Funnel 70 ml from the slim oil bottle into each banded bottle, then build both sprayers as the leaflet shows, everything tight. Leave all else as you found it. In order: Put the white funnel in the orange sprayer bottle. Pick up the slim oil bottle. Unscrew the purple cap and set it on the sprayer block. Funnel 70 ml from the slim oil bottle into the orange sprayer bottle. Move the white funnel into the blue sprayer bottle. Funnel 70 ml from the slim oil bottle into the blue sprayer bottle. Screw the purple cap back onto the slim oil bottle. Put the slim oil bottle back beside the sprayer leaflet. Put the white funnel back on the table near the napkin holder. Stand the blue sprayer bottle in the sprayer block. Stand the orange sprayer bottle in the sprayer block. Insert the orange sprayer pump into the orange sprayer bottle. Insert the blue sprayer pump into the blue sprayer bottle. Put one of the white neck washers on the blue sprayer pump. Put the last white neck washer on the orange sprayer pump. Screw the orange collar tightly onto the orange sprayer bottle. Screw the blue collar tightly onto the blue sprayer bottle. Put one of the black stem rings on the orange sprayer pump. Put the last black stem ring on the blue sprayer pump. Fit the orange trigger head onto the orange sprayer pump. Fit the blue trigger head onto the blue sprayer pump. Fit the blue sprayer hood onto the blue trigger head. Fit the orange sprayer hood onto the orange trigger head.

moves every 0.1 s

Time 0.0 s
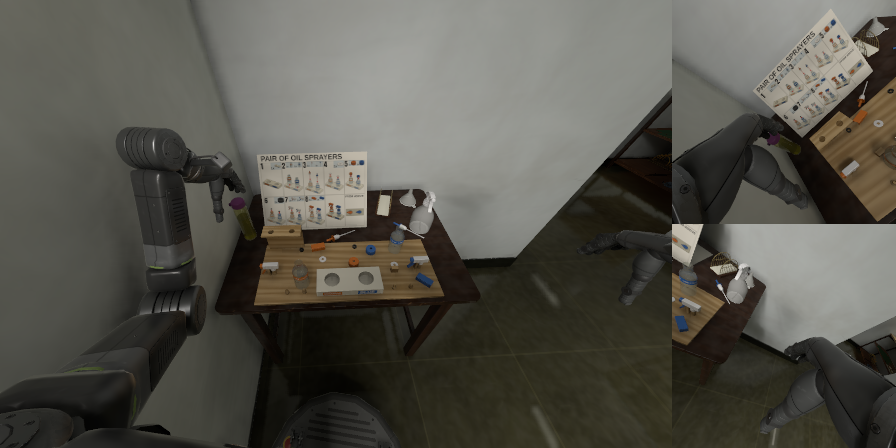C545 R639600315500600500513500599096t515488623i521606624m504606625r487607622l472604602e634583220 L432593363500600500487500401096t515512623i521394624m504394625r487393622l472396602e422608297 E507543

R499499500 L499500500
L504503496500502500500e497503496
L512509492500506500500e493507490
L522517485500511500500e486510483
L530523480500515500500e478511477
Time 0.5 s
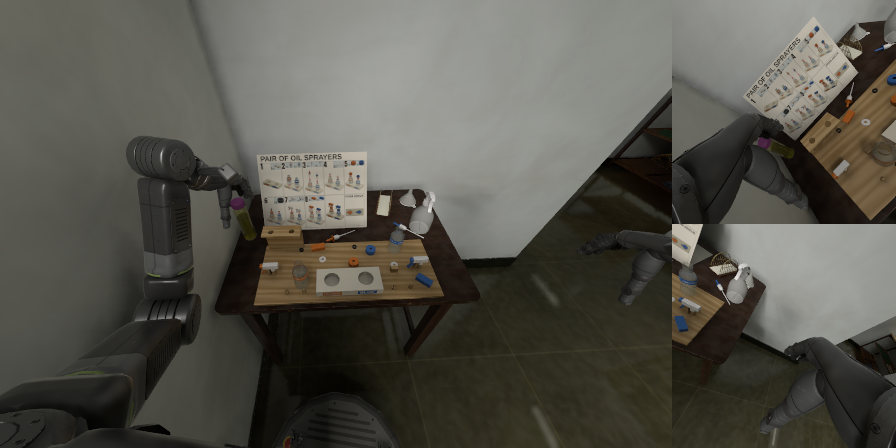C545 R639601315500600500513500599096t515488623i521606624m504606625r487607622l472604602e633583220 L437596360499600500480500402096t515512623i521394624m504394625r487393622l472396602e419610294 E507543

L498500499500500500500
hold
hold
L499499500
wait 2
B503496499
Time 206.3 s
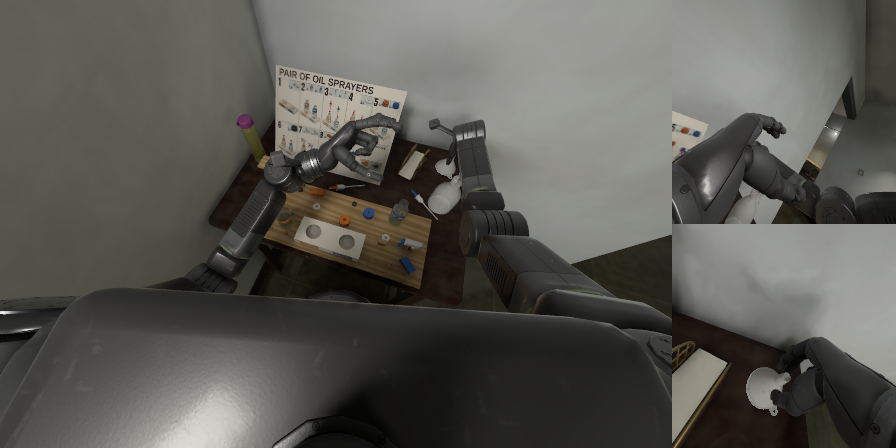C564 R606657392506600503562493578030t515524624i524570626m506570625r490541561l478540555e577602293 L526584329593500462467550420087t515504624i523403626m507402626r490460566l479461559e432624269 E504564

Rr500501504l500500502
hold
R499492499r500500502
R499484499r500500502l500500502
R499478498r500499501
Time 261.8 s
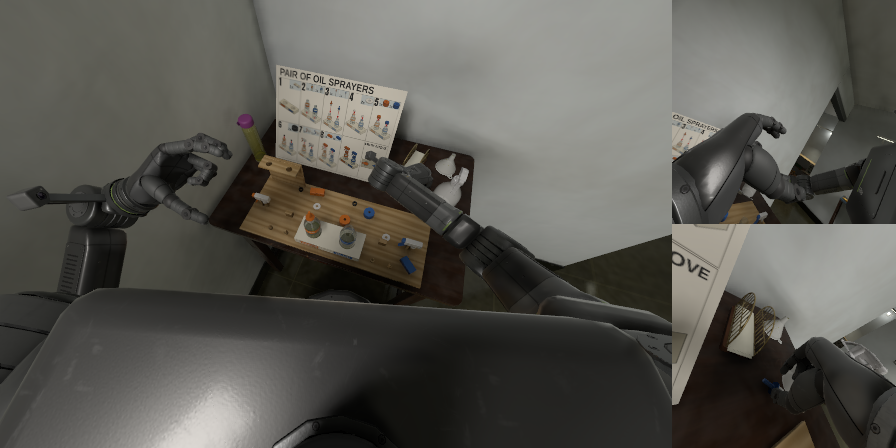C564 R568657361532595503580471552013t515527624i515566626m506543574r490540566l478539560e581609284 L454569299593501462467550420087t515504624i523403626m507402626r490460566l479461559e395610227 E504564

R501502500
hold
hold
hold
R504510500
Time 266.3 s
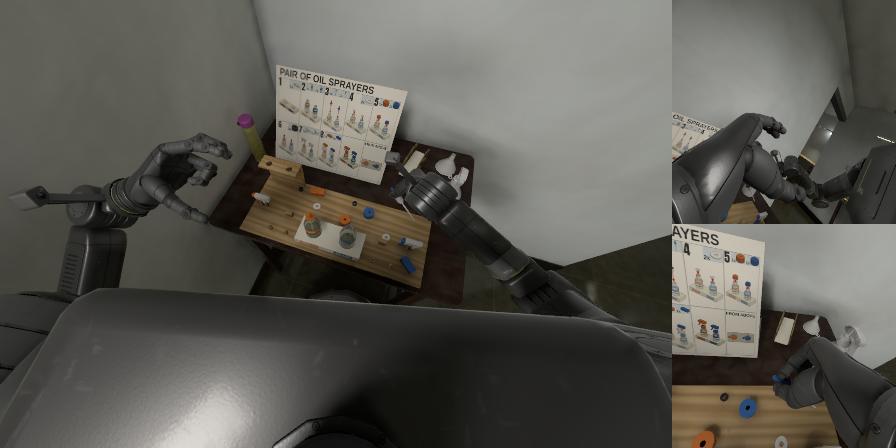C564 R542633339463590523562506578000t516536624i517552626m506545563r490543556l478542551e603611262 L454569299593501462467550420087t515504624i523403626m507402626r490460566l479461559e395611227 E504564

R468470471508485527500e522495468
R468471471508485527500
R468470472508484527500
R468471472508484527500
R468472473508485526500
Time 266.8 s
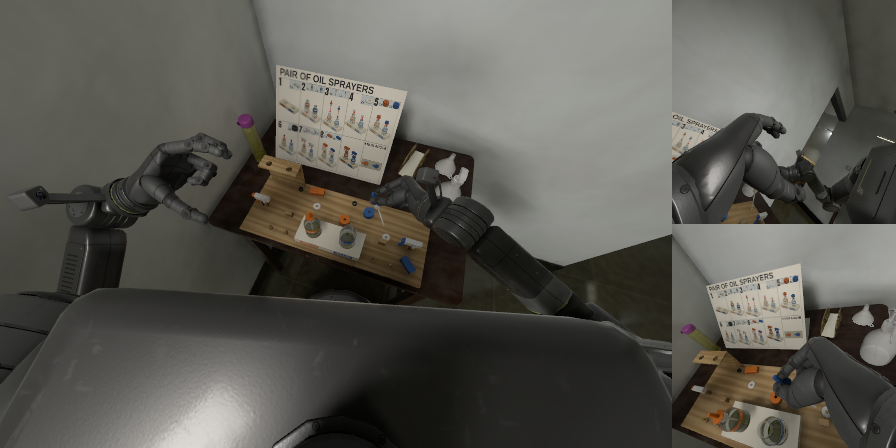C564 R524617324423561518534516593000t516536624i517552626m506545563r490543556l478542551e612609247 L454569299593501462467550420087t515504624i523403626m507402626r490460566l479461559e395610228 E504564

R467472473508485526500
R470474476508486524500
R475479480506488521500
R483486487504492514500
R492493495502496507500
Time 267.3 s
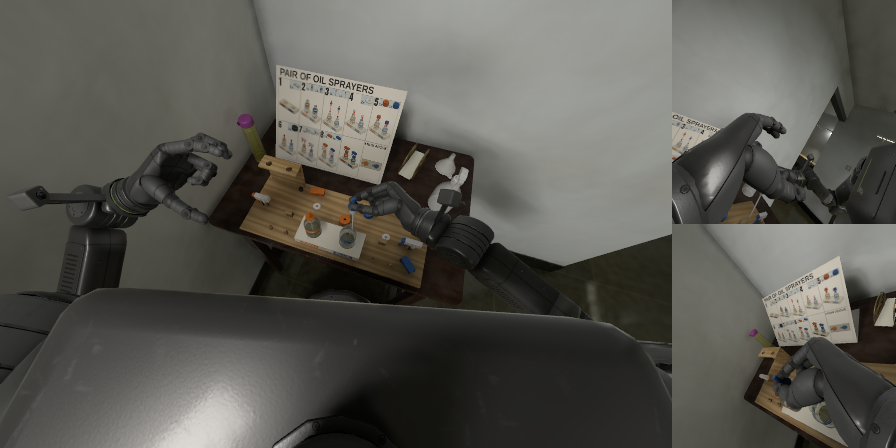C564 R512606314405531506511513599000t516536624i517552626m506545563r490543556l478542551e614608239 L454569299593501462467550420087t515504624i523403626m507402626r490460566l479461559e395610228 E504564

hold
hold
hold
hold
hold
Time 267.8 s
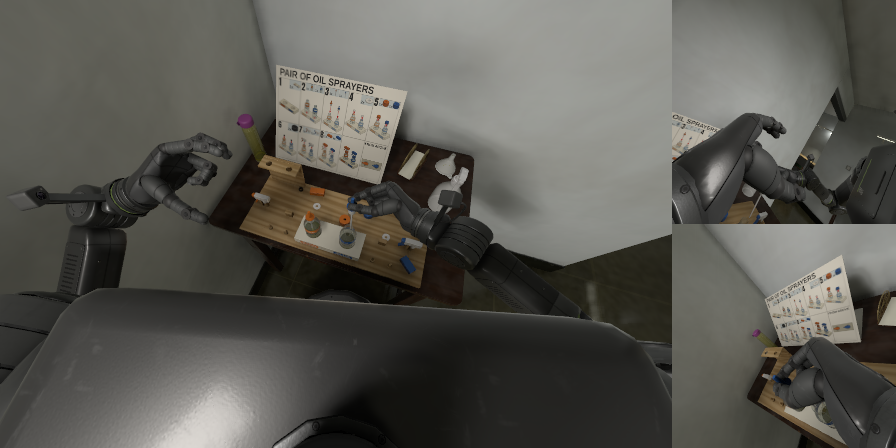C564 R511606314405530506510513599000t516536624i517552626m506545563r490543556l478542551e614608239 L454569299593501462467550420087t515504624i523403626m507402626r490460566l479461559e395610228 E504564

hold
R501500502
hold
hold
Rt504511496
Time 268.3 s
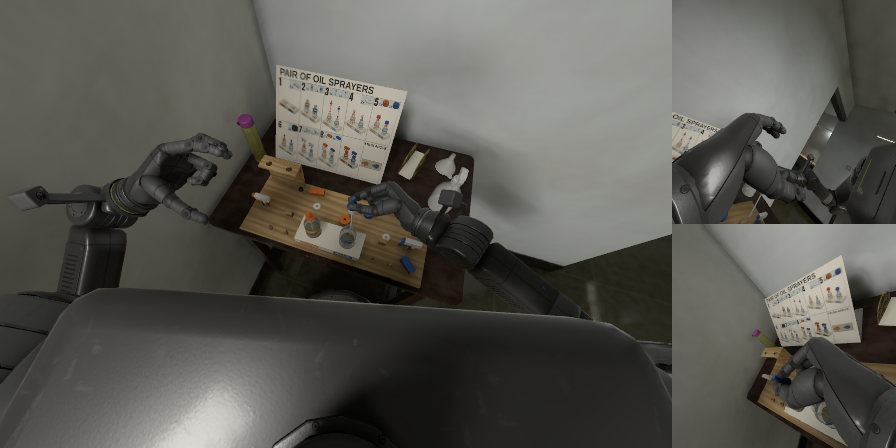C564 R511606314405530506510513599000t516536624i517552626m506545563r490543556l478542551e614608239 L454569299593501462467550420087t515504624i523403626m507402626r490460566l479461559e395610228 E504564

hold
R499505502
R496514505501500501500e496503499
R496526504502500501500t501511497i501489496
R499538500503500502500
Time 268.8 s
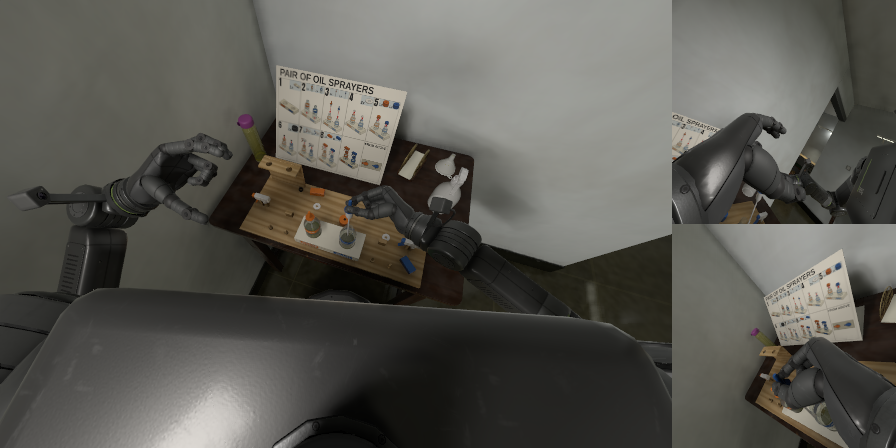C564 R510613315405529506510511599000t518536624i517553626m506545563r490543556l478542551e613609238 L454569299593501462467550420087t515504624i523403626m507402626r490460566l479461559e395610228 E504564

R502544497503500502500
R502545498
R502537500
R501530501
R501523501
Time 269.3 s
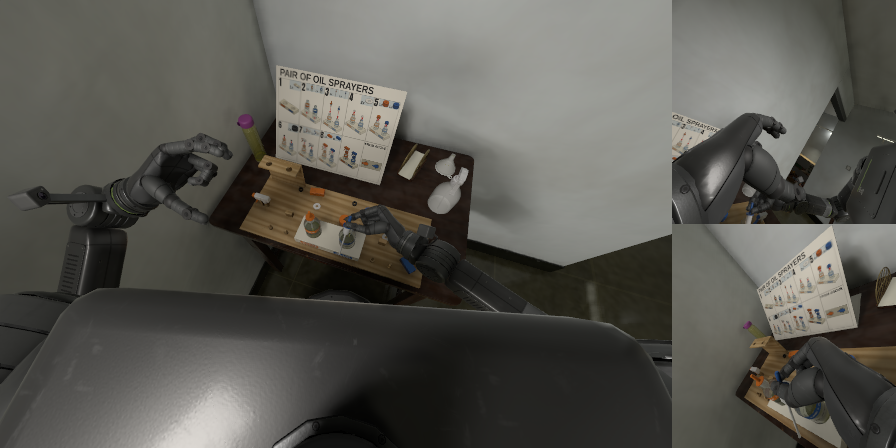C564 R511631314404527507510508599000t522536624i517553626m506545563r490543556l478542551e611611233 L454569299593501462467550420087t515504624i523403626m507402626r490460566l479461559e395611228 E504564

R500521501500500499500t497511496
R501516501t492510497
R500510500500500499500t488508497i502488495
Rt493503499i501494498
Rt498499500i500501500
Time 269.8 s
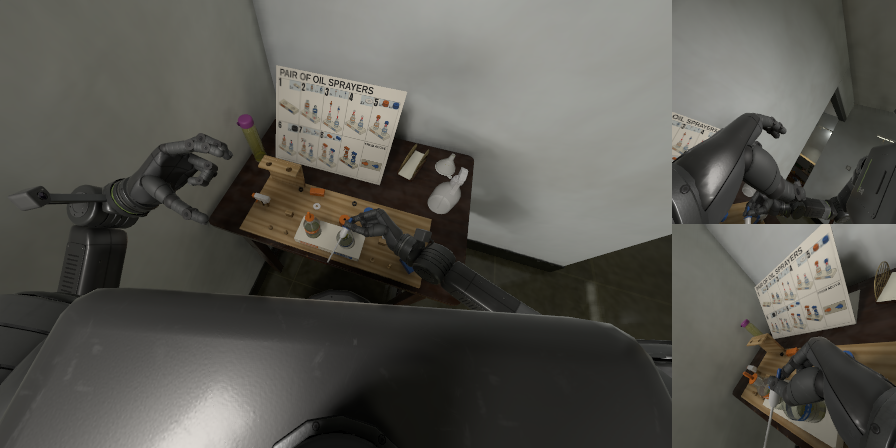C564 R511635314404527507510508599000t529540623i516552626m506545563r490543556l478542551e610611233 L454569299593501462467550420087t515504624i523403626m507402626r490460566l479461559e395611228 E504564

R500505499t498498500
Rt497496501i500502500
Rt496494502i500502500
Rt495493502i499503500
Rt491484503i499511500m500498503r500498504l500500502
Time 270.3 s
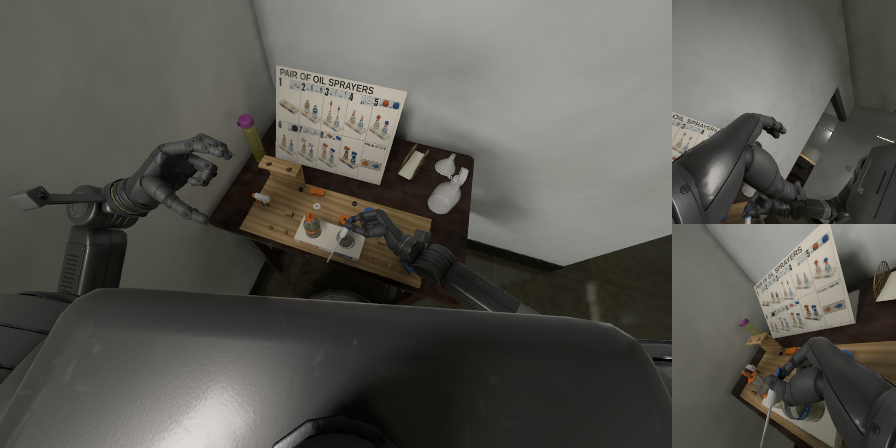C564 R511635314404527507510508599000t531539622i516555626m506545563r490543556l478542551e610611233 L454569299593501462467550420087t515504624i523403626m507402626r490460566l479461559e395611228 E504564

Rt489479503i499512500m500499503l500499503
Rt487480502m500499507r500498507l501498506
Rt485483501
Rt484487501m500500503r500499504l500500503
Rt482490501m500500502r500500502l500500502
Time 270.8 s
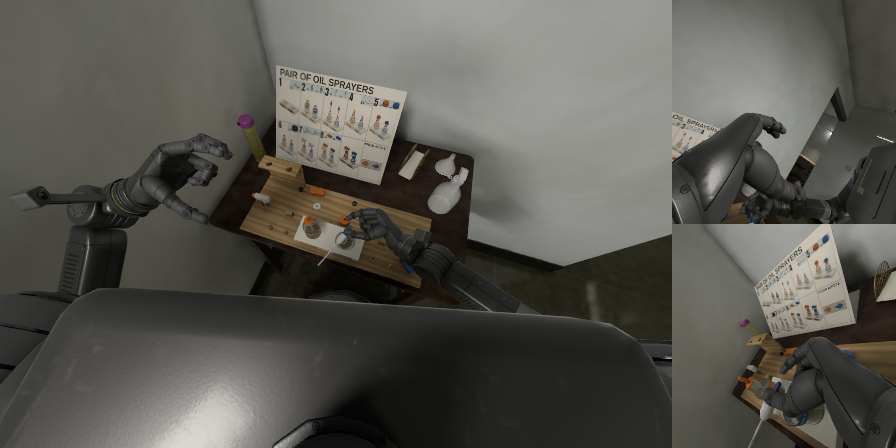C564 R511635314404527507510508599020t526520624i515567626m506544570r490540564l478540557e610611233 L454569299593501462467550420087t515504624i523403626m507402626r490460566l479461559e395611228 E504564

R504501499t480493500m500500502r500500502l500500502
R511495499t479495500i500499500r500500502
R517490498t477498499m500500502
R520486498t478500498m500500502
R515487499t491503499m500500502
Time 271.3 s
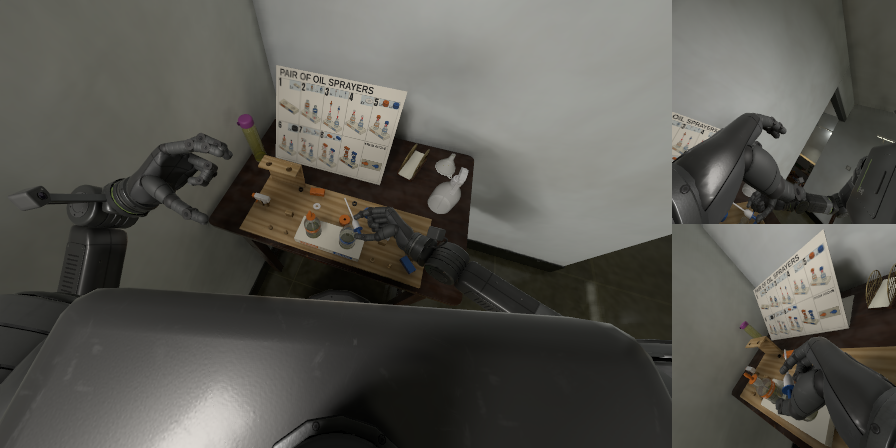C564 R517630313404528507510508599022t501517623i515567626m506543573r490540566l478540559e615607232 L454569299593501462467550420087t515504624i523403626m507402626r490460566l479461559e395611228 E504564

R508491501t508507501m500500502
Rt514509502
Rt512507501
hold
hold
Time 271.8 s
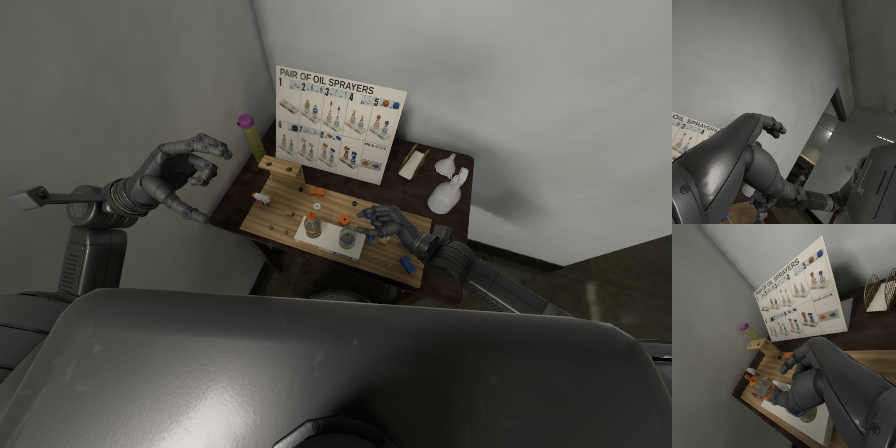C564 R518629313404528507510508599013t514526625i515566626m506543574r490540566l478540559e617605232 L454569299593501462467550420087t515504624i523403626m507402626r490460566l479461559e395611228 E504564

hold
hold
hold
hold
R502504503505492494500i499501500
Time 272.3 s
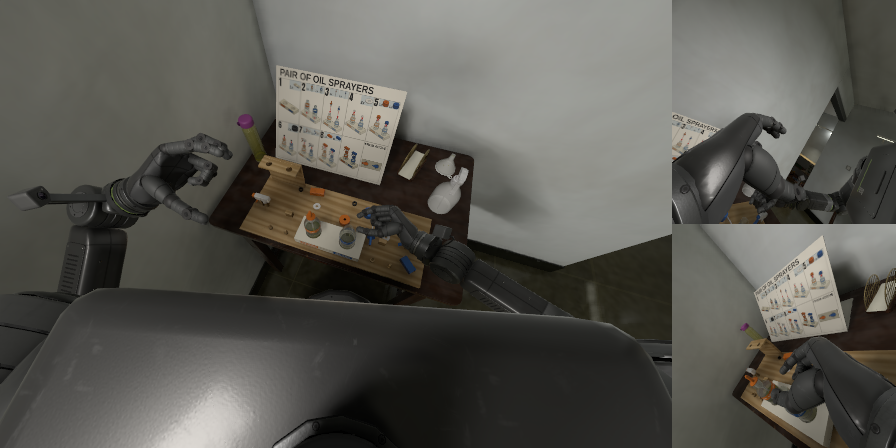C564 R518629313404528507509508599013t515527625i515566626m506543574r490540566l478540559e617605232 L454569299593501462467550420087t515504624i523403626m507402626r490460566l479461559e395610228 E504564

R504509506510485489500
R508512509512481485500
R508512508511481486500
R507510508511482486500
R506511507511481485500t500499500
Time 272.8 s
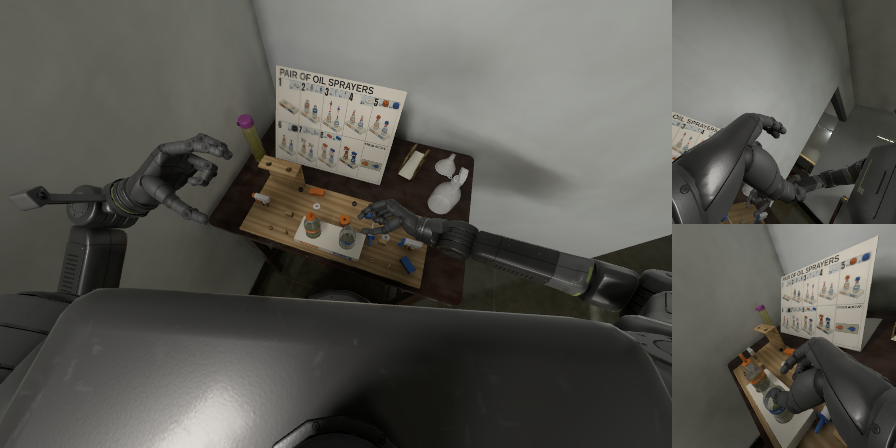C564 R520635316414550486479490597013t515527625i515567626m506543574r490540566l478540559e626587257 L454569299593501462467550420087t515504624i523403626m507402626r490460566l479461559e395610227 E504564

R506511506512481485500e500462547
R506512507513479484500e495463545
R506514506514477482500
R506514508515475480500
R506515508516475480500
